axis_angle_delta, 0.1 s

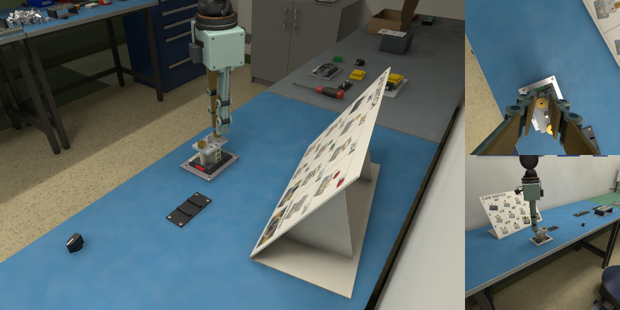R 738 454 113, 0 0 -100, 51 -86 0, 25. Base. Camera 865 -277 553, -10 80 -59, 99 12 -1

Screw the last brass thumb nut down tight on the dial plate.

position: -0.2 0.2 0.0; rotation: 0.00 0.00 1.00 19.9
base: 0.0 0.0 0.0
